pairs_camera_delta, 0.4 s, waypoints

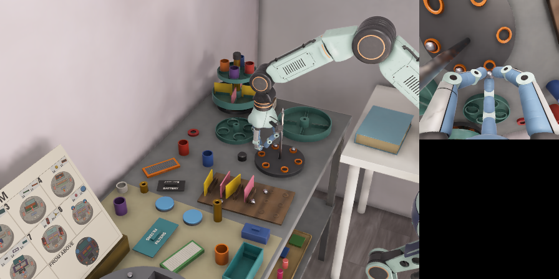R 177 16 1633, 4 81 58, -100 2 3, 11, tips 0 -13 146, 13 8 146, -10 6 147. Base. Camera 1025, -3 -81 -58

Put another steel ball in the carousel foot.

position x=+1 y=+14 z=+10 rotation rx=-0.2 ry=+0.2 rz=+0.4 grip=-11 thumb thumb_x=+0 thumb_y=+7 thumb_z=-3 index index_x=-9 index_y=-5 index_z=-5 middle middle_x=+9 middle_y=-5 middle_z=-5
